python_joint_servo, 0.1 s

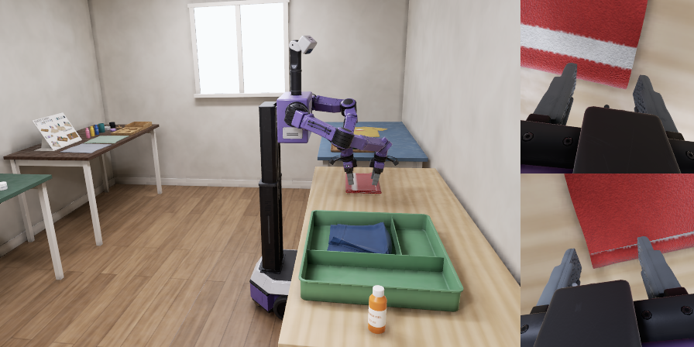R joints 71 33 87 84 -65 -89 -105, 491 -111 73, -18 13 -98, -1 99 14, 66. L joints 88 -13 61 85 -74 -85 127, 364 -112 73, 17 14 -97, 0 -99 -14, 66. Torso joints 842. Base. Camera 311 -2423 831, -19 94 -30, 98 19 -4
right.servo_j([1.236, 0.578, 1.514, 1.469, -1.142, -1.561, -1.825])
right.gripper.move(0.066)
left.servo_j([1.544, -0.235, 1.067, 1.492, -1.287, -1.478, 2.209])
left.gripper.move(0.066)
torso.move(0.842)
base.move(0.000, 0.000, 0.000)

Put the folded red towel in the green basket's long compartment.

right.servo_j([1.198, 0.542, 1.492, 1.415, -1.191, -1.512, -1.855])
left.servo_j([1.486, -0.247, 1.025, 1.449, -1.350, -1.424, 2.194])
